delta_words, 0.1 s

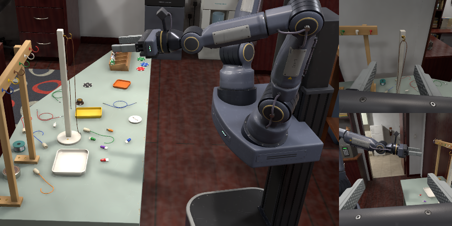R 39 473 1664, -7 7 -100, -100 -2 7, 110. L -125 532 1264, -97 17 17, 18 5 98, 65. Camera 924, 2 52 85, 100 -5 0

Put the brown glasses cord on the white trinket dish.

R right 0 tipaway 0 L left 19 down 3 away 11 ccw 2
